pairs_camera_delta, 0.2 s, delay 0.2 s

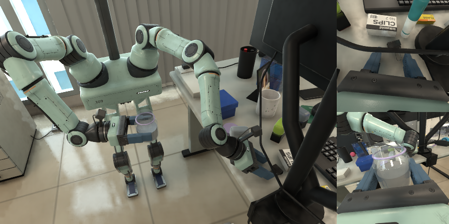R -66 52 705, 100 -9 1, 6 62 -78, 72. L 316 180 700, 83 48 29, -10 63 -77, 52. Camera 619, -7 -78 -63

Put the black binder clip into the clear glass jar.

R: position x=+0 y=+0 z=+0 grip=-10 | L: position x=+2 y=+1 z=-1 rotation rx=-0.1 ry=-1.6 rz=-1.3
